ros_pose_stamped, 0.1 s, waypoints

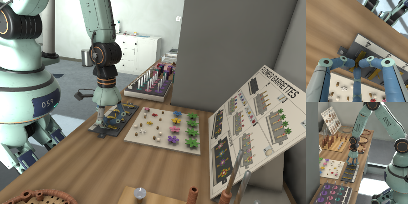R 352 -62 23, 1 0 -100, -1 100 0, 12, tips 0 -14 132, 12 7 132, -12 8 133. Base. Camera 626 -591 383, -19 89 -41, 97 25 8
pose: {position: {x: 0.3523, y: -0.0620, z: 0.0231}, orientation: {x: -0.006, y: 1.000, z: -0.001, w: 0.004}}
gripper: {position: 0.0116}
thumb: {thumb_x: 0.0000, thumb_y: -0.0139, thumb_z: 0.1323}
index: {index_x: 0.0117, index_y: 0.0069, index_z: 0.1320}
middle: {middle_x: -0.0119, middle_y: 0.0075, middle_z: 0.1328}
base: {forward: 0.0000, left: 0.0000, turn_left: 0.000}

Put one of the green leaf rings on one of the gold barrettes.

pose: {position: {x: 0.3529, y: -0.0620, z: 0.0233}, orientation: {x: -0.002, y: 1.000, z: 0.000, w: 0.005}}
gripper: {position: 0.0138}
thumb: {thumb_x: 0.0000, thumb_y: -0.0154, thumb_z: 0.1324}
index: {index_x: 0.0136, index_y: 0.0080, index_z: 0.1322}
middle: {middle_x: -0.0133, middle_y: 0.0088, middle_z: 0.1330}
base: {forward: -0.0002, left: 0.0002, turn_left: 0.000}
